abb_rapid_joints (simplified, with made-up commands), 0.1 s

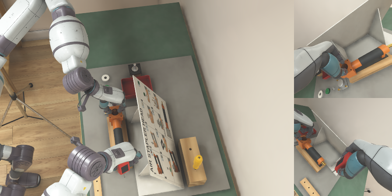R joints 134 50 -70 109 86 -79 29, 731 -127 271, 0 1 -100, 84 54 1, 35, tips 22 29 153, 31 84 154, 6 85 154. L joints -18 132 66 128 72 -78 93, 672 144 158, 1 -1 -100, -98 -22 -1, 10, tips 22 -37 153, 23 -80 155, 9 -54 93. Torso joints 273. Base. Camera 816 -545 1465, -1 50 -87, 100 4 2
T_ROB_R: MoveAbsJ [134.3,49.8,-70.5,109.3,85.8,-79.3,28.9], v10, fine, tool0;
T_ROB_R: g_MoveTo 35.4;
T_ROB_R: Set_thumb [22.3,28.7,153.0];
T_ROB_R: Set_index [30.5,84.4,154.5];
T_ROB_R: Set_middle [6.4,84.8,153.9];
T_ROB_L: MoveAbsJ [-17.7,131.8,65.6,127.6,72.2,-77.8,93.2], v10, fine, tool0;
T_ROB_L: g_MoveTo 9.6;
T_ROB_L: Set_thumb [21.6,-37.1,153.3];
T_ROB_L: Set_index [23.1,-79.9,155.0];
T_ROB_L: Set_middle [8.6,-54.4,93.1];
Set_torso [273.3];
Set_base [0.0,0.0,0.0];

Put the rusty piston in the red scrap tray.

T_ROB_R: MoveAbsJ [134.4,49.7,-70.4,109.3,85.9,-79.4,28.9], v10, fine, tool0;
T_ROB_R: g_MoveTo 20.9;
T_ROB_R: Set_thumb [25.9,65.8,141.0];
T_ROB_R: Set_index [29.7,60.4,146.5];
T_ROB_R: Set_middle [6.7,69.8,147.9];
T_ROB_L: MoveAbsJ [-17.7,131.6,65.5,127.7,72.1,-77.8,93.2], v10, fine, tool0;
T_ROB_L: g_MoveTo 7.7;
T_ROB_L: Set_thumb [21.1,-39.2,153.3];
T_ROB_L: Set_index [23.6,-76.7,155.0];
T_ROB_L: Set_middle [8.6,-54.3,93.2];
